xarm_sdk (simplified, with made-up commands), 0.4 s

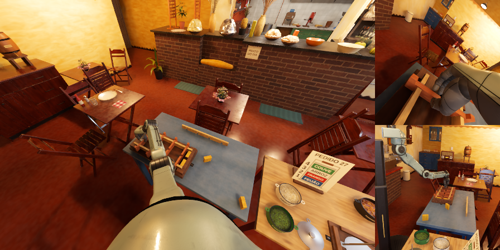R 766 271 76, 4 1 -100, 60 80 3, 19, tips 19 38 147, 30 76 149, 9 76 149, -14 51 71. Base. Head -7 46. Camera 110 -10 887, 69 -8 -72, -12 -99 0
arm.set_servo_cartesian([766.4, 271.3, 76.4, 178.2, 1.3, 143.2])
arm.set_gripper_position(139)
arm.move_thumb(19.4, 38.3, 147.5)
arm.move_index(30.3, 76.2, 149.0)
arm.move_middle(8.7, 76.2, 148.9)
arm.move_ring(-13.6, 50.5, 70.6)
base.move(0.0, 0.0, 0.0)
head.move(-7.0, 46.0)

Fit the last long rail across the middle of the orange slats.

arm.set_servo_cartesian([767.1, 267.2, 98.8, 178.2, 1.4, 142.7])
arm.set_gripper_position(164)
arm.move_thumb(19.4, 36.0, 148.7)
arm.move_index(30.3, 77.2, 150.0)
arm.move_middle(8.7, 77.2, 149.9)
arm.move_ring(-13.6, 48.3, 79.3)
